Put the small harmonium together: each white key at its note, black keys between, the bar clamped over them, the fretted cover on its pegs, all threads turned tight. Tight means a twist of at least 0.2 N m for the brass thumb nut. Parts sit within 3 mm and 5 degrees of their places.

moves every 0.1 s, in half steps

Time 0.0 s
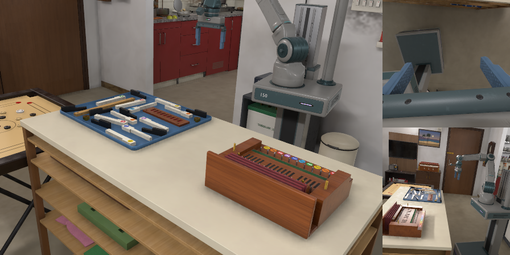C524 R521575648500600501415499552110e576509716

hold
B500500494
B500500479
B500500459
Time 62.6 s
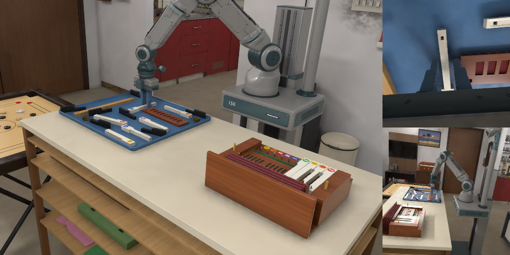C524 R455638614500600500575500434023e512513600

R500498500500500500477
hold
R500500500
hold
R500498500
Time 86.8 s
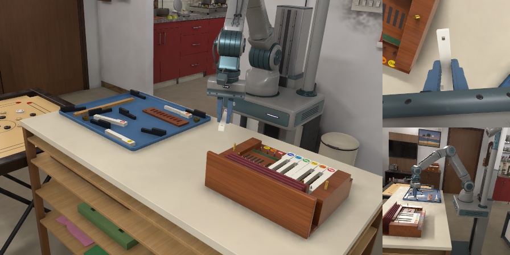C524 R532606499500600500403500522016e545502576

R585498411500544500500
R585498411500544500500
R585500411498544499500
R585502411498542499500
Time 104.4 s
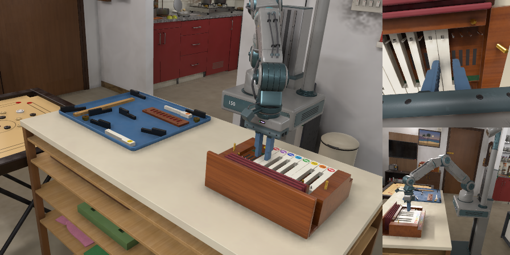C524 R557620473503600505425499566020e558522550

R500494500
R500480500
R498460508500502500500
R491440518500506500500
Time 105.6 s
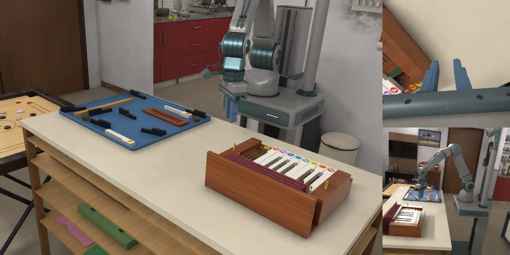C524 R537608514504600501466500594023e557496580

R445508612500540500500
R445514612502538501500
R446520610502538501500
R446524610501538503500
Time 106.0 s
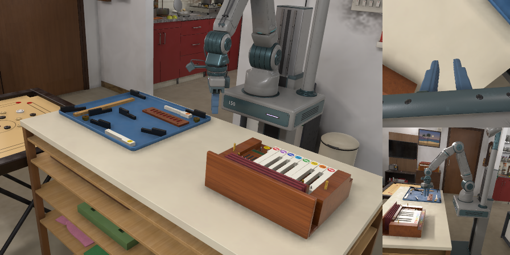C524 R523612541503600500499500600023e556490591

R446524610501540503500
R446524610502540501500
R446524610502538501500
R445524612501538503500
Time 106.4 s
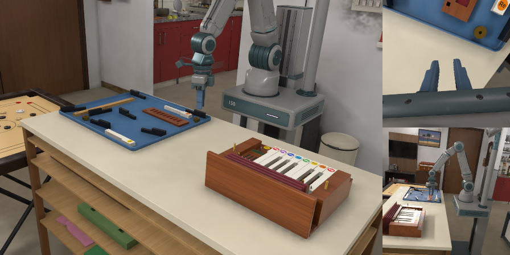C524 R511617565502600500528500596023e553489598

R445524612501538503500
R446524610501538503500
R447524609502538501500
R449524605502536501500
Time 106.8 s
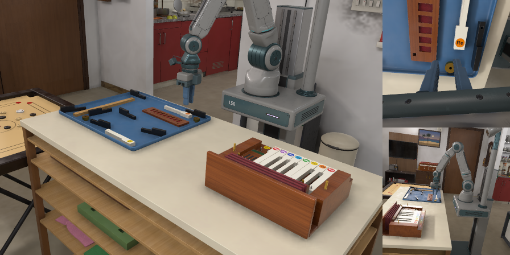C524 R500623588501600500554500584023e546490603

R457520589502530501500
R471514562502522501500
R485506533502512501500
R493502512
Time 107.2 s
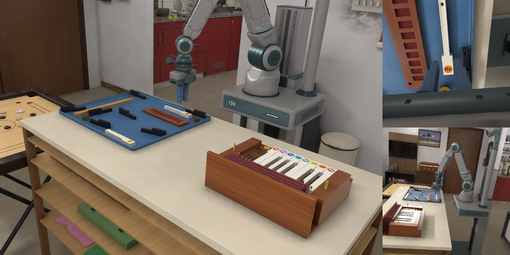C524 R494625600500600500566500575023e540491606

hold
hold
hold
R493508507
R483518516
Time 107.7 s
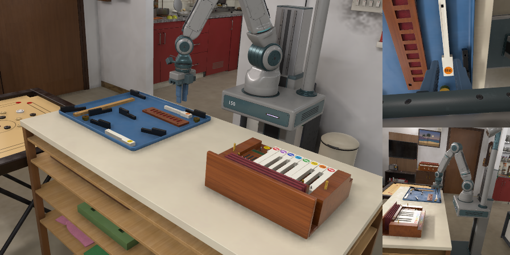C524 R493626601500600500565500576023e539492606

R473530525
R467540531
R472542527
R482538517
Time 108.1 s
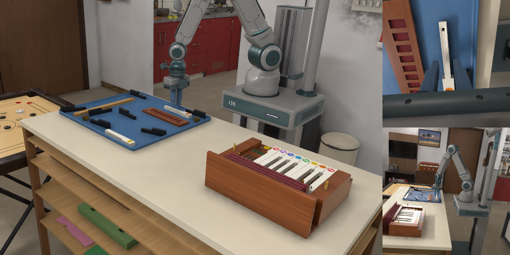C524 R487634606501600500565500576023e529497607

R492528509
R498516503
R500508500
hold
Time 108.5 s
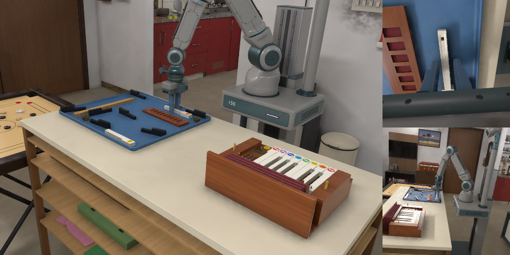C524 R486638607500600500565500576023e525500607

hold
hold
R500498500500500500477
hold
hold
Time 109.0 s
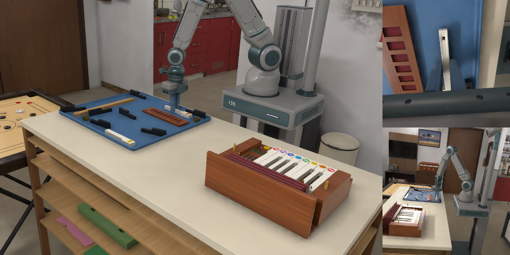C524 R486638607500600500565500576010e525500607

hold
R500494500
R500482500
R507464488500496500500
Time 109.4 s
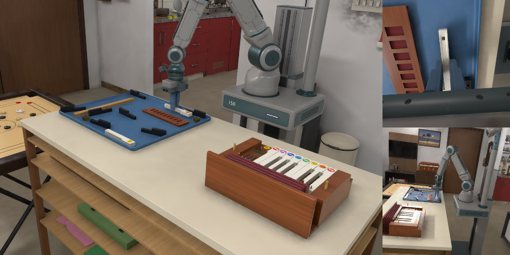C524 R486635607500600500565500576010e526499607

R516448466500488500500
R531446439501478498500
R544456412501470498500
R552464396500466500500
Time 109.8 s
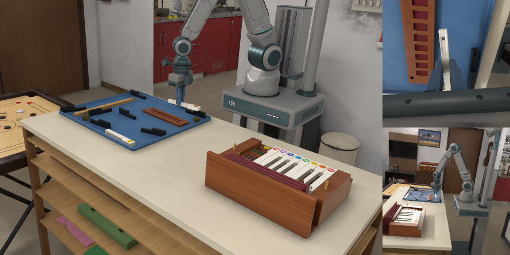C524 R494625592500600501550499586010e539493604

R555466391498464499500e549482485
R555468391498462499500e542486488
R553468392498462499500
R554466390500464500500
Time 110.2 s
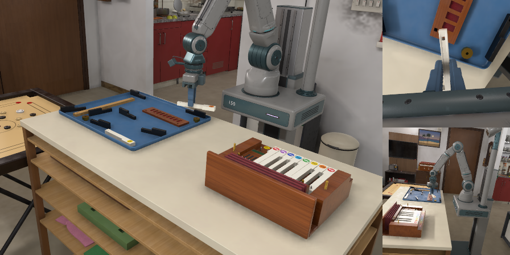C524 R506617568500600501524499597010e549489600

R554466390500464500500
R554468393498462499500
R554468393499462497500
R554468393501464498500
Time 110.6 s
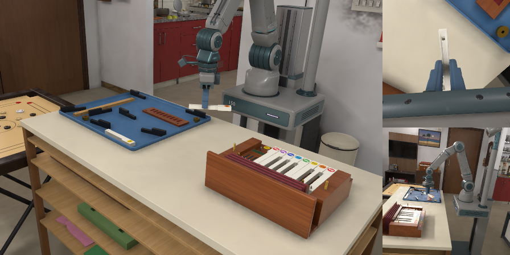C524 R518610545500600501496499600010e555489596

R554472390500464500500
R555478388498462499500
R555484388498462499500
R556490389498462499500
